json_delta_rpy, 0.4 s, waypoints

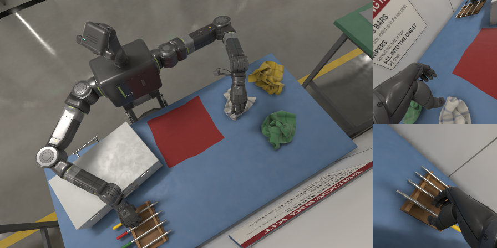R 608 -278 897, 0 0 -100, 100 5 0, 30, tips 15 24 124, 21 69 125, 4 70 125, -13 69 122, -28 72 110. L 383 402 1042, 0 -1 -100, -91 42 0, 60, tips 15 -9 124, 21 -84 126, 4 -85 125, -12 -85 122, -27 -83 111. Base. Camera 741 12 2019, -36 13 -92, 47 88 -6

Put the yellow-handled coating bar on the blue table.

{"right": {"position": {"x": 0.4, "y": 0.6, "z": -19.6}, "grip": 0.31, "thumb": {"thumb_x": 0.0, "thumb_y": 0.0, "thumb_z": -0.3}, "index": {"index_x": 0.0, "index_y": 0.1, "index_z": 0.0}, "middle": {"middle_x": 0.0, "middle_y": 0.1, "middle_z": 0.0}, "ring": {"ring_x": 0.0, "ring_y": 0.1, "ring_z": 0.0}, "little": {"little_x": 0.1, "little_y": 0.2, "little_z": 0.0}}, "left": {"position": {"x": 0.1, "y": -0.2, "z": 0.0}, "rotation": {"roll": 0.0, "pitch": -0.1, "yaw": 0.0}, "thumb": {"thumb_x": 0.3, "thumb_y": -0.3, "thumb_z": 0.1}, "index": {"index_x": 0.0, "index_y": -0.2, "index_z": 0.0}, "middle": {"middle_x": 0.0, "middle_y": 0.1, "middle_z": 0.0}, "ring": {"ring_x": 0.0, "ring_y": 0.6, "ring_z": 0.0}, "little": {"little_x": -0.9, "little_y": -3.6, "little_z": -1.2}}, "base": {"forward": 0.1, "left": 0.0, "turn_left": 0.0}}
